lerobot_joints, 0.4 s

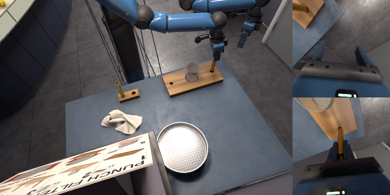R joints -52 38 50 1 -77 -3, 448 264 151, 9 15 -98, -82 58 1, 19. L joints 30 16 89 0 -105 -12, 470 441 172, 0 0 -100, -31 95 0, 94. Torso joints 845. Base. Camera 840 -360 886, -49 21 -84, 58 80 -13
{"right_j1.pos": -52.2, "right_j2.pos": 37.5, "right_j3.pos": 49.6, "right_j4.pos": 1.0, "right_j5.pos": -77.0, "right_j6.pos": -2.8, "right_grip.pos": 21, "left_j1.pos": 30.1, "left_j2.pos": 15.7, "left_j3.pos": 89.1, "left_j4.pos": 0.1, "left_j5.pos": -104.7, "left_j6.pos": -12.1, "left_grip.pos": 100, "t1.pos": 845.0, "forward.pos": 0.0, "left.pos": 0.0, "turn_left.pos": 0.0}

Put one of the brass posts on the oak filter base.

{"right_j1.pos": -52.2, "right_j2.pos": 38.0, "right_j3.pos": 48.1, "right_j4.pos": 0.5, "right_j5.pos": -76.3, "right_j6.pos": -2.7, "right_grip.pos": 9, "left_j1.pos": 30.2, "left_j2.pos": 15.7, "left_j3.pos": 89.1, "left_j4.pos": 0.1, "left_j5.pos": -104.7, "left_j6.pos": -12.1, "left_grip.pos": 100, "t1.pos": 845.0, "forward.pos": 0.1, "left.pos": 0.1, "turn_left.pos": 0.0}
